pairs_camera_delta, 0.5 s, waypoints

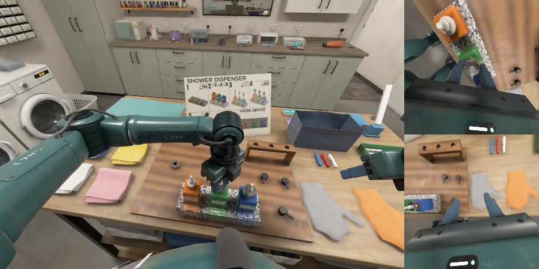R 380 95 404, 1 39 92, 100 -3 0, 55. L 53 146 489, 0 75 66, 75 -44 49, 36. Base. Camera 580, 0 -75 -66

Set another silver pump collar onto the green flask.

R: position x=+0 y=+0 z=+0 rotation rx=+0.1 ry=+0.1 rz=+0.0 | L: position x=+0 y=+3 z=+3 rotation rx=-0.1 ry=+23.3 rz=+20.6 grip=-36
